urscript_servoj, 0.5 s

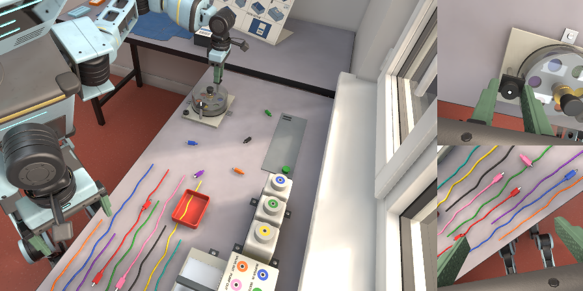R joints 144 10 -88 87 -72 96 -102, 499 9 199, 0 0 -100, 0 -100 0, 110. L joints 107 131 -79 107 101 -83 5, 174 673 92, 0 0 -100, 48 -88 0, 30. Torso joints 254. Base. Camera 858 3 732, -48 49 -73, 67 74 6
servoj([2.5219, 0.1814, -1.5364, 1.5145, -1.2622, 1.6772, -1.7853]) # right
rq_move(0) # right
servoj([1.8679, 2.2866, -1.3734, 1.8589, 1.7666, -1.4521, 0.0838]) # left
rq_move(187) # left
set_torso([0.254])
set_base([0.000, 0.000, 0.0000])

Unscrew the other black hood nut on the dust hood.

servoj([1.9420, 2.2744, -1.3889, 1.8562, 1.7304, -1.5067, -1.0852]) # left
set_base([0.000, 0.000, 0.0001])
